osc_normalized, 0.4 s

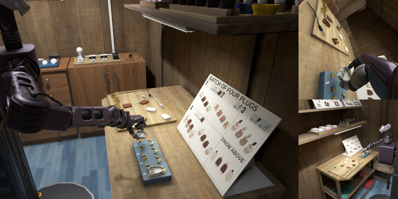R 461 -311 75, 39 -8 -92, 71 66 24, 20, tips 12 16 104, 12 61 106, 5 37 57, -8 34 51, -18 34 46. Base. Camera 217 -1042 587, 33 84 -42, 93 -38 -2

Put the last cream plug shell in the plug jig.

[0.131, -0.019, -0.064, -0.222, -0.135, 0.444, 0.87, 0.000, 0.000, 0.000, 0.000, 0.000, 0.000, 0.000, 0.000, 0.000, 0.000, 0.000, 0.000, 0.000, 0.000, 0.000, 0.000, 0.000, 0.000]
